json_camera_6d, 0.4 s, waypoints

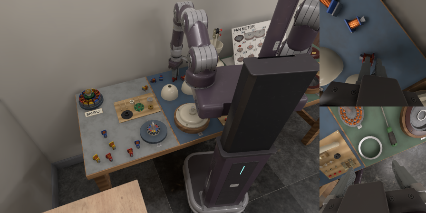R 683 -220 1163, 3 68 73, 100 -8 3, 94. L 104 -211 1456, 2 68 73, 59 -60 54, 15. Base. Camera 967, -3 -68 -73
{"right": {"position": [0.683, -0.220, 1.163], "rotation": [-0.080, -0.726, 0.683, 0.996, -0.078, 0.035], "gripper": 0.094}, "left": {"position": [0.104, -0.211, 1.456], "rotation": [-0.805, -0.422, 0.417, 0.592, -0.600, 0.538], "gripper": 0.015}, "base": [0.000, 0.000, 0.000]}

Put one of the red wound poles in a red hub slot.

{"right": {"position": [0.683, -0.221, 1.164], "rotation": [-0.080, -0.727, 0.682, 0.996, -0.078, 0.034], "gripper": 0.094}, "left": {"position": [0.104, -0.207, 1.461], "rotation": [-0.803, -0.424, 0.418, 0.595, -0.600, 0.534], "gripper": 0.000}, "base": [0.000, 0.000, 0.000]}
